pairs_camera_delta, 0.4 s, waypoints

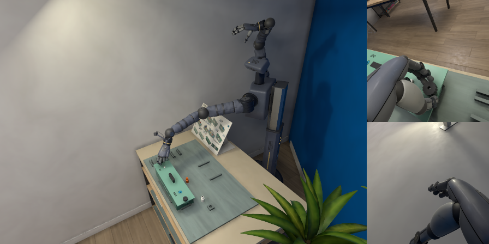R 419 -630 1653, -54 50 68, -84 -37 -39, 96, tips 15 -12 123, 21 106 124, 4 106 125, -13 107 122, -28 104 102. L -165 291 1647, -11 80 59, 29 -54 79, 29, tips 15 -25 124, 24 -68 126, 7 -69 125, -10 -40 65, -21 -39 58. Base. Camera 1219, -10 -84 -53

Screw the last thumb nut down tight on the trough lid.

R: position x=+0 y=+0 z=-1 thumb thumb_x=+0 thumb_y=+0 thumb_z=+0 | L: position x=+0 y=+0 z=+0 rotation rx=-0.3 ry=-3.1 rz=-2.0 grip=-19 thumb thumb_x=+1 thumb_y=-11 thumb_z=-2 index index_x=-1 index_y=+7 index_z=-1 middle middle_x=-1 middle_y=+6 middle_z=-1 ring ring_x=+0 ring_y=+0 ring_z=+0 little little_x=+0 little_y=+0 little_z=+0 | base forward=+0 left=+0 turn_left=+0.0
